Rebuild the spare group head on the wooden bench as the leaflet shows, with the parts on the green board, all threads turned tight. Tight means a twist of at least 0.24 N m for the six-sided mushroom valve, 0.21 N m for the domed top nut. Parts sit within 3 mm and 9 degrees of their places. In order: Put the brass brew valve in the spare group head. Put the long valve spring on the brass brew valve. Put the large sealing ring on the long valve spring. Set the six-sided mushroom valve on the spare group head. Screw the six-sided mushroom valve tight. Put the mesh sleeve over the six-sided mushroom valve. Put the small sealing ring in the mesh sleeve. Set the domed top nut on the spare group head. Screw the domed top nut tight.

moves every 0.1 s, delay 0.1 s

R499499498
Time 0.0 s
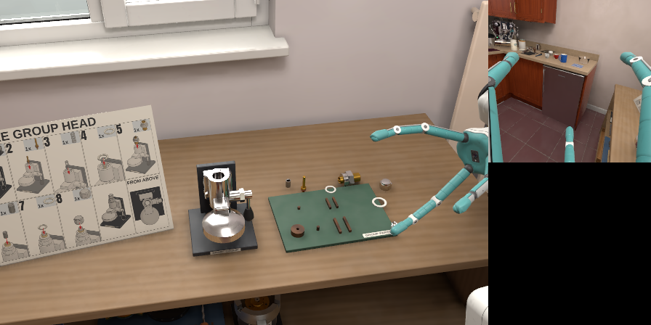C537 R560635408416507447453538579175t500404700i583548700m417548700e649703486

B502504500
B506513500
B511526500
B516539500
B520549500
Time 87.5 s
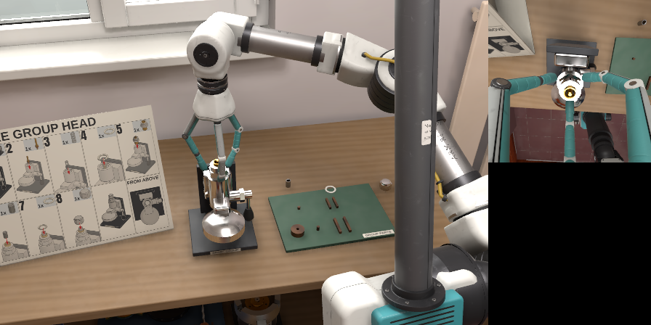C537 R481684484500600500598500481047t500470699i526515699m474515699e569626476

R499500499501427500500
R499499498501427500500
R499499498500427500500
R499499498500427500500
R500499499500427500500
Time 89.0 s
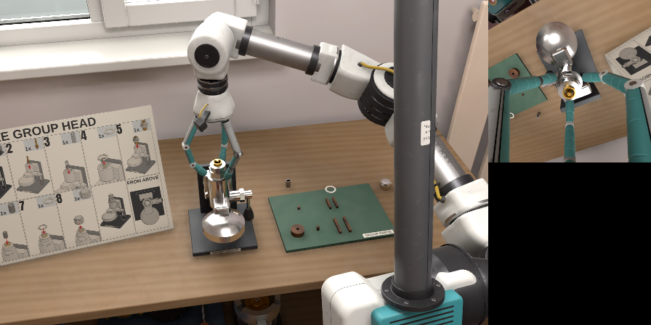C537 R481684484500600500429500571047t500470699i526515699m474515699e567636480

hold
R499499498500499499500t500503500i498499500m502498500
R499499498500498499500t500505500i496498500m504497500
R499499498500497500500t500505500i496498500
R499498498500496500500t500505500i496498500m504498500
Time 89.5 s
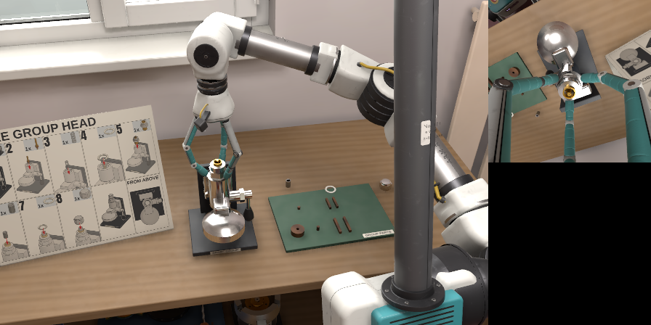C537 R481684484500600500428500569040t500474699i523513699m477513699e567636480

Rt500505500i496498500m504498500
R500499499500499500500t500501500i496498500m504498500
R499499499500502500500i496498500m500500499
R500499499500508500500t500507498i493496498m508495498
R500499499500526500500t500521493i478487491m523487491
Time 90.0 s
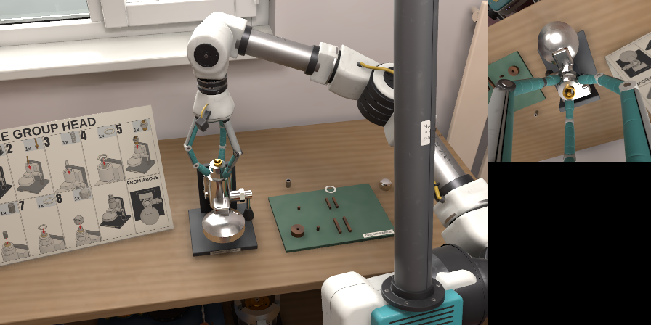C537 R481684484500600500427500568034t500476700i519511700m479512699e567636480

R500499499500546500500t500526491i471484488m530483488
R499499499500562500500i471484488m528482488
R499499499500570500500t500523492i471485488e501493497
R499499499500572500500
R499499499500573500500m527482488
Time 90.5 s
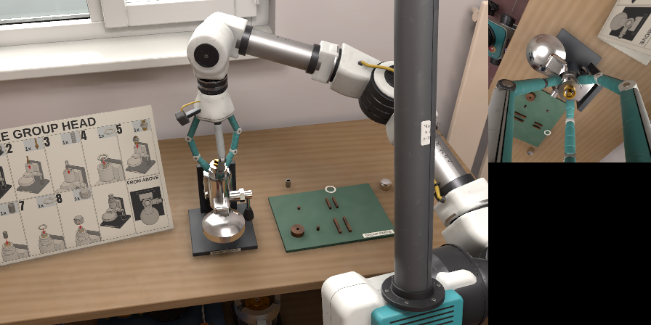C537 R481684484500600500486500599030t500479699i519510699m482511699e567634480

R499499499500574500500t500525492i469484487m529481487
R499499499500574500500t500523492i472485488m527482488
R499499499500574500500e501492495
R499499499500574500500m527481488
R499499498500574500500t500524492i470483487m529480487
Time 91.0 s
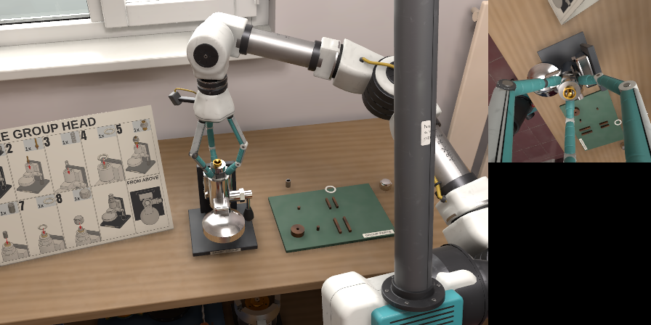C537 R481684484500600500575500566030t500479698i518511699m481512699e568631478

R499499498500574500500t500527490i466481484m533478484
R499499498500574500500t500522493i472484488m527481488
R499499498500573500500t500524492i470483487m529480487
R499499498500573500500t500527490i466481484m533477484e501490494
R499499498500574500500t500522493i471484488m527481488
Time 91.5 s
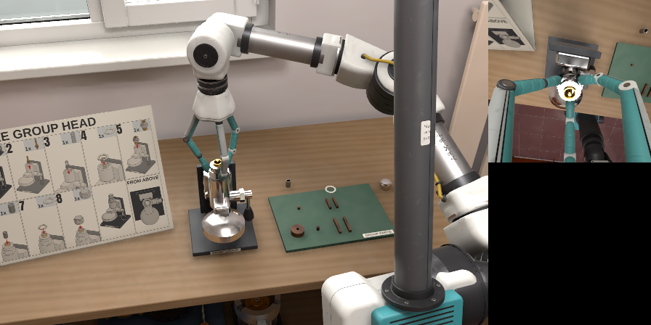C537 R481684484500600500596500472030t500479698i518511699m482512699e569627476

R499499498500574500500t500525491i467482485m531478485
R499499498500574500500t500529490i463480482m534476483
R499499498500574500500t500525492i467482485m530478486
R499499498500574500500t500528490i463480482m534476483e500488491
R499499498500574500500t500532488i460478480m538474480
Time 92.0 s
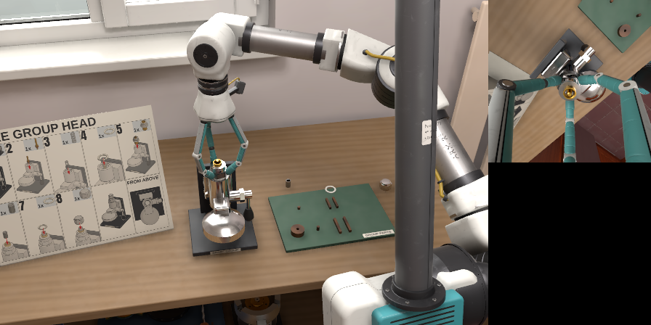C537 R481684484500600500528500404030t500479698i518511699m482511699e569622473

R499499498500574500500
R499499498500573500500
R499499499500573500500
R498499499500574500500
R499499499500570500500
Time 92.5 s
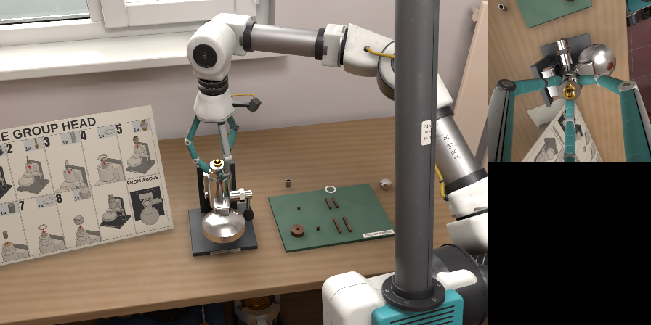C537 R481684484500600500434500425029t500479698i518510699m482511699e570617469

R499499499500552500500
R499499499500530500500
hold
hold
hold
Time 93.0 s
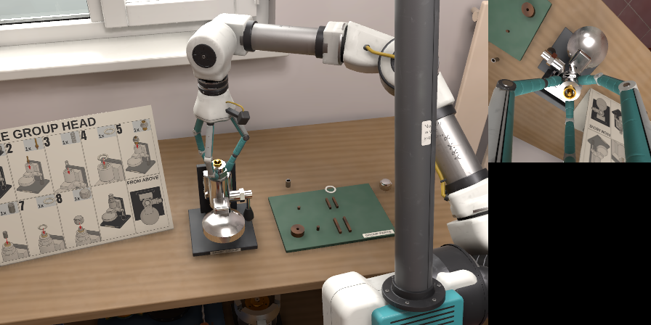C537 R481684484500600500404500471029t500479698i518510699m482511699e569614466

hold
Rt500524492i469483486m529480487
Rt500508498i489494497m510493497
Rt500499500i501500500m499500500
R499499499500498500500t500499500i501501500m499501500
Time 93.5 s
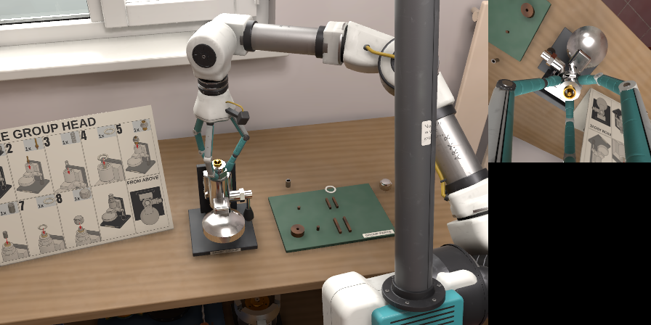C537 R481684484500600500404500471031t500478699i519511699m481511699e569614466

R499499499500497500500t500499500i501501500m499501500
R499499499500492500500t500499500i501501500m499501500
R499499499501474500500t500495500i505503500m495503500e498505504
R500499499501454500500t500494500i505503500
R500499498501438500500
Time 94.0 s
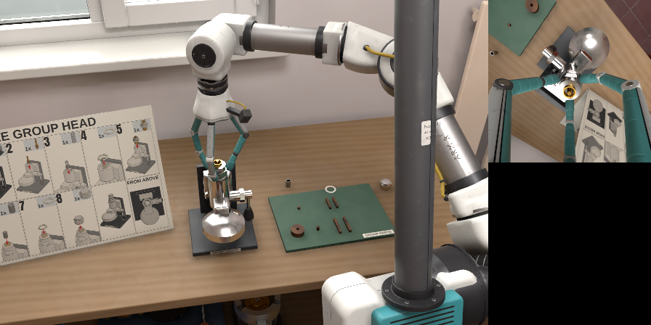C537 R481684484499600500410499457042t500473699i523513699m477514699e569614467

R500499499500431500500t500499500
R499499499500428499500m499500500
R499499499500427499500
R499499498501427500500e497514510
R500499498500427500500
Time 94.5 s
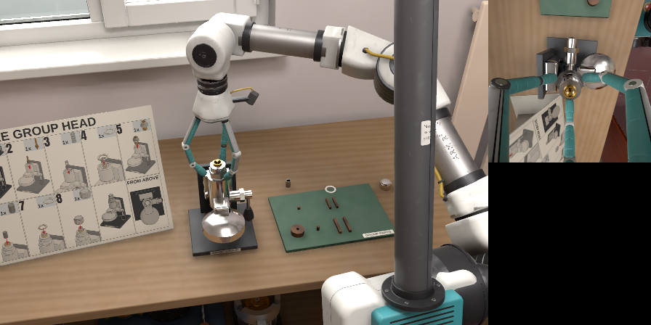C537 R481684484500600500481500402047t500470699i526515699m474515699e569619471

R500499499500427500500
R500499499500427500500
R499500499500427500500
R500499498501426500500e497512507
R500499498501426500500
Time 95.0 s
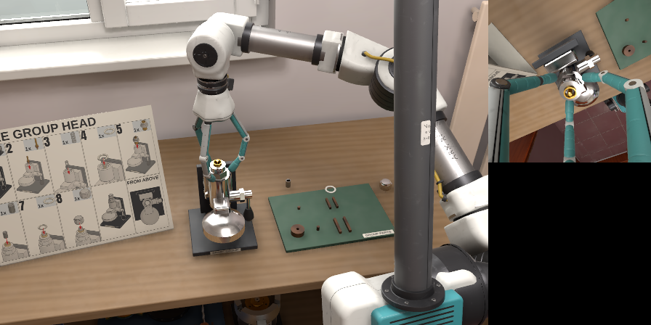C537 R481684484500600499572500431047t500470699i526515699m474515699e569624475

R499499498500426500500
R500499499500427500500
R499500499500427500500
R499499499500427500500e496510504
R500499498500427500500
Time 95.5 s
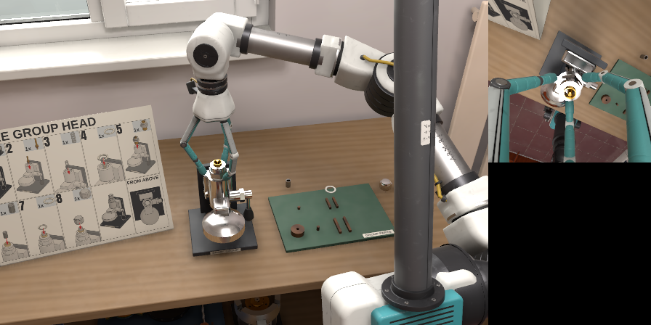C537 R481684484500600500597500524047t500470699i526515699m474515699e568629477

R499499499500427500500
R499500498500427500500
R499500499500426500500
R499499498500426500500
R500499499500427500500
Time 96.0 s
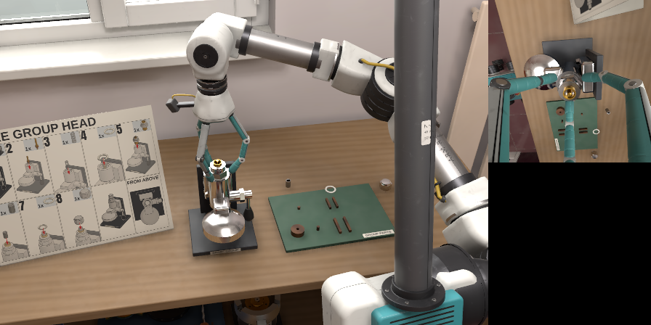C537 R481684484500600500533500594047t500470699i526515699m474515699e567632479

R500499498500427500500
R500499499500427500500
R499499498500430500500e498505501
R499499498500449500500
R499499499501470500500
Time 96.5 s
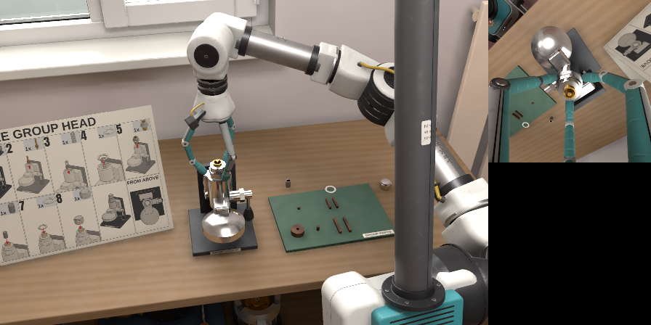C537 R481684484500600500440500580047t500470699i526515699m474515699e567635480

hold
hold
R500499499500499500500
R500499498
Rt500502500i498499500m502499500
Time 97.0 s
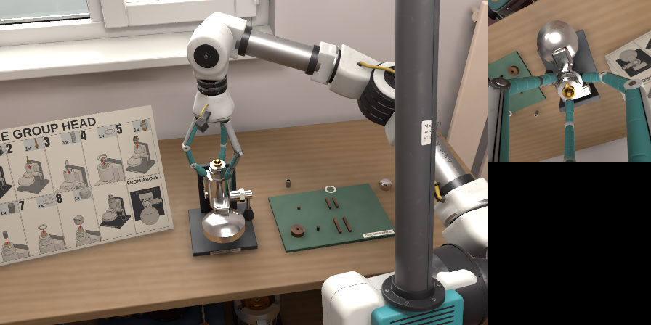C537 R481684485500600500427500568047t500470699i526515699m474515699e567635480

R500499498500499500500t500504500i496498500m504498500
R500499498500498500500i496498500
R500499498500497500500t500504500i496498500m504498500
Rt500504500i496498500m504498500
Ri496498500m504498500
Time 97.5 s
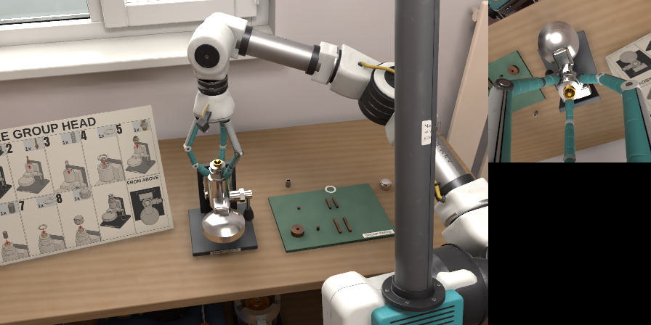C537 R481684484500600500426500567036t500475699i521512699m479512699e567635480

Rt500504500i499500500m499500500
R499500499500502500500t500506498i492495497m508495497
R499500499500507500500t500517494i476486490m524486490
R499500499500526500500t500528489i463478482m538478482
R499499499500546500500t500531488i460477480m540477481
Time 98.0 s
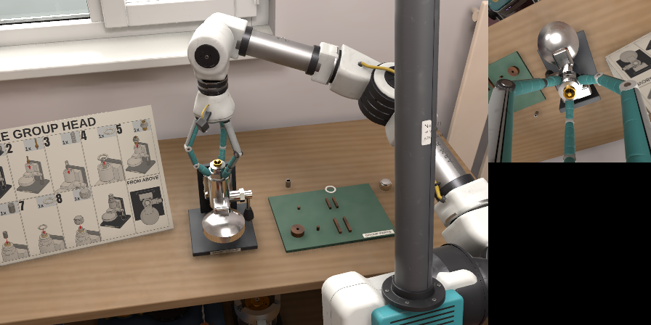C537 R481684484500600500428500569030t500478698i519510699m481511698e567635480

R499499499500562500500i460478480m538477481
R499499499500570500500
R499499499500573500500
R499499499500574500500i460479481
R499499499500574500500
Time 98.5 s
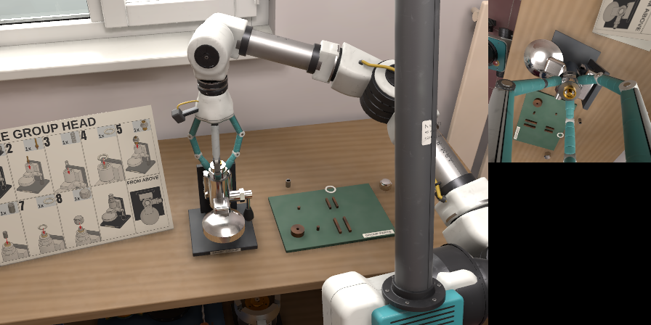C537 R481684484500600500504500600029t500479698i518510699m482511698e567634479

R499499499500574500500
R500499498500574500500
R500499499500574500500e502491495
R500499498500574500500
R500499498500575500500
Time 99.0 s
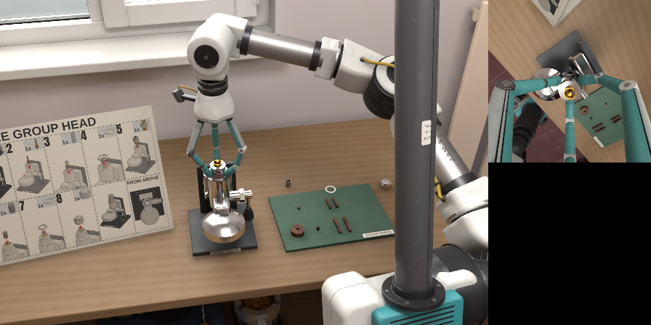C537 R481684484500600500586500550029t500479698i518510699m482511698e568631478

R500498498500575500500
R500499498500575500500
R499499498500574500500e500489493
R499499498500574500500
R499498498500574500500
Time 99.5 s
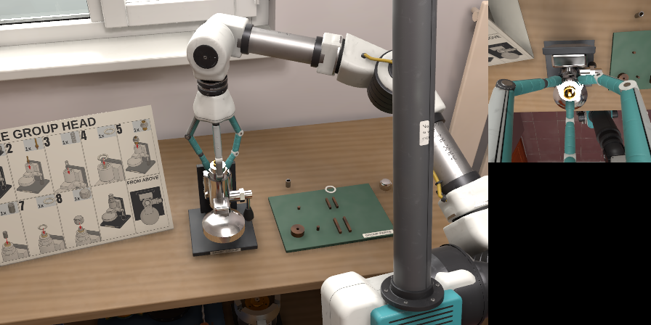C537 R481684484500600500588500453029t500479698i518510699m482511698e569626476

R499499498500574500500
R499499498500574500500
R499499498500574500500t500529489i459479480m537476481
R499499498500574500500
R499499498500574500500e500488490
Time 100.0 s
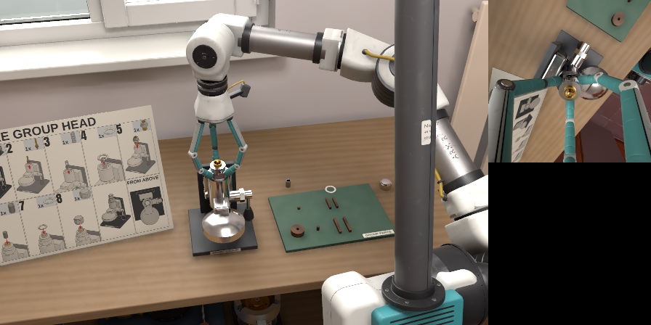C537 R481684484500600500508500400029t500479698i518510699m482511698e569621473

R499499498500574500500
R499499498501575500500
R499499498501575500500
R499499499500571500500
R499499499500552500500
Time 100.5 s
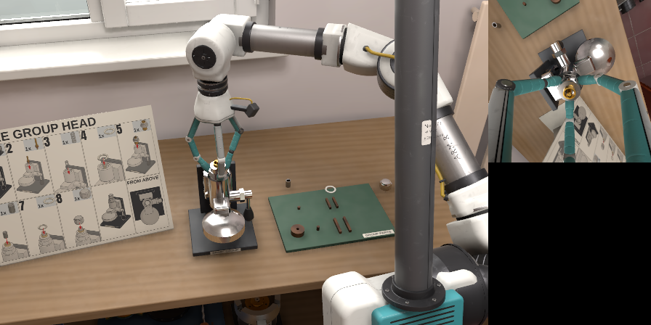C537 R481685484500600500420500440029t500479698i518510698m481511698e569616468

hold
hold
hold
hold
hold
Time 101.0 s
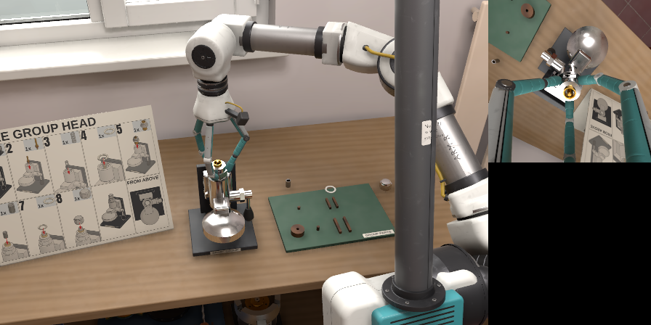C537 R481685484500600500404500472029t500479698i518510699m481511698e569614466

Rt500523492i469484487m529482488
Rt500508498i489495497m510494497
Rt500499500i501500500m499500500
R499499499500499500500t500499500i501501500m499500500
R499499499500497500500t500499500i501501500m499501500
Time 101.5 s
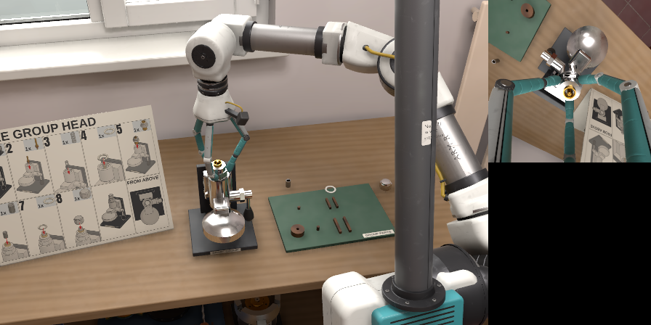C537 R481684484500600500404500472033t500477698i520511699m480511699e569614466

R499499498500492500500t500499500i501501500m499501500
R500499498500474500500t500496500i505503500m496502500
R500499498500454500500t500494500m496502500
R500499499500439500500t500495501m496502500
R500499499501431500500t500498501e500513511
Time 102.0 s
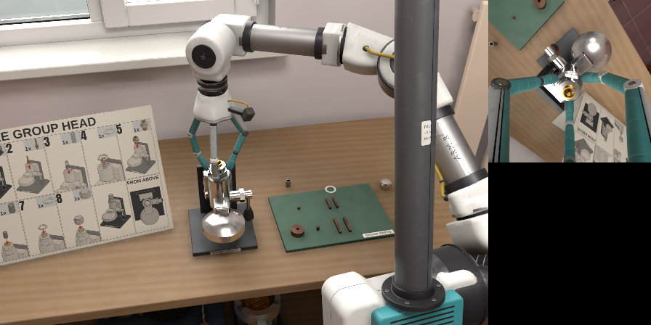C537 R481684484500600500417500444044t500471698i525514699m476514699e569615468

R499499499501428500500m499501501
R499499498501427500500
R499499498500427500500
R500499499500427500500
R500499499500427500500
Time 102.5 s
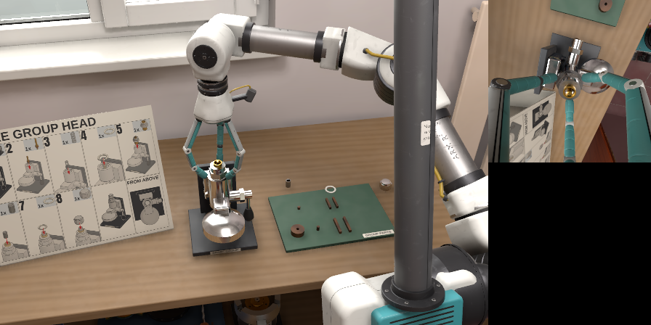C537 R481684484500600500500500400047t500470699i525514699m474515700e570620472

R500499499500427500500e496513508
R499500499500427500500
R499499499500427500500
R499499498501427500500
R500499499501427500500
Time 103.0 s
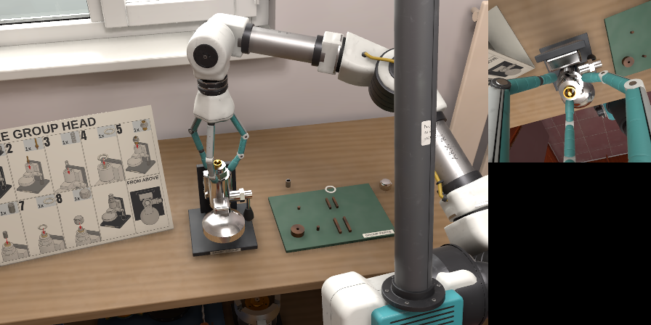C537 R481684484500600499584500446047t500470699i525514699m474515700e569625475

R500499498501426500500
R500499498500426500500
R499499499500426500500
R499500499500427500500e497510504
R499499499500427500500
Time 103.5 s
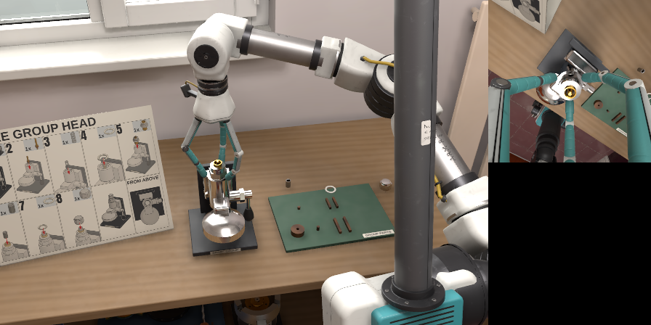C537 R481684484500600500591500541047t500470699i525514699m474515700e568630478

R500499498500427500500
R500499498500427500500
R500500499500427500500
R499499499501427500500
R499499498501426500500
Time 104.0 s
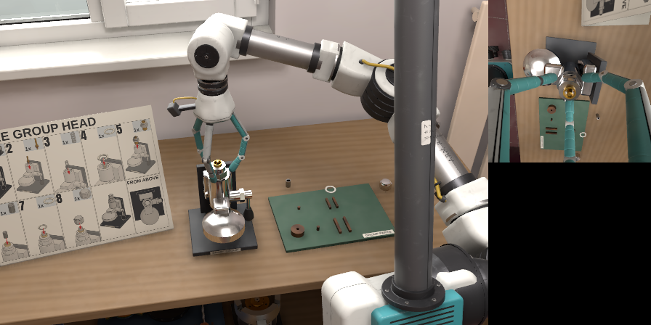C537 R481684484500600500515500599047t500470699i525514699m474515700e568633479

R499499498500426500500
R499499498500430500500
R500500499500449499500
hold
R500499498500488500500
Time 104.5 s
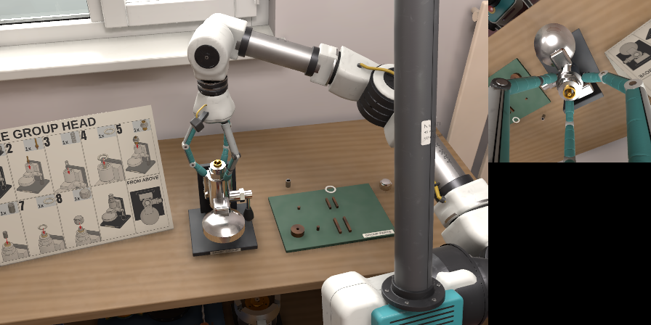C537 R481684484500600500433500574047t500470699i525514699m474515700e567636481

R499499498500496500500
hold
hold
hold
R500499499500499500500t500502500i498499500m503498499
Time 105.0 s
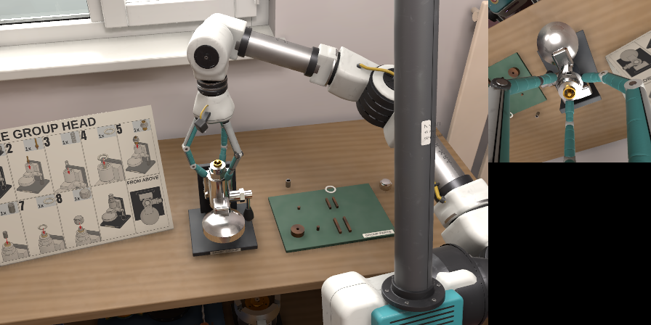C537 R481684484500600500428500569047t500470699i525514699m474515700e566637481

R500499499500498500500t500505500i496498500m505497499
R500499499500497500500m505497500
R499499499500497500500t500505500i496498500
Rt500505500i496498500m503498500
Rt500505500m504498500
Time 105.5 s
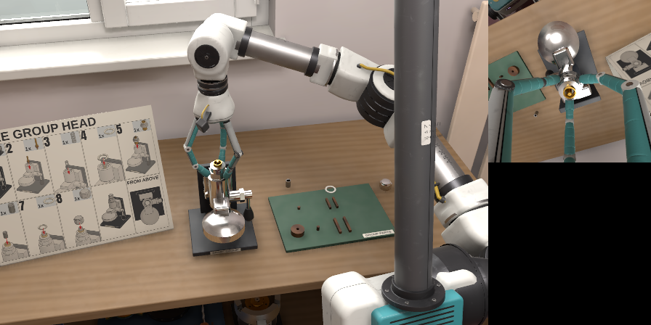C537 R481684484500600500426500567035t500476699i521512699m479512700e567637481

R499499498501502500500t500501500i500500501m501500500
R499499498501507500500t500512496i486491495m515491495
R499499498500526500500t500524491i470483487m530483487e500495498
R499499499500547500500t500528489i466480484m535480484
R499499499500563500500t500528489i466481484m535479483
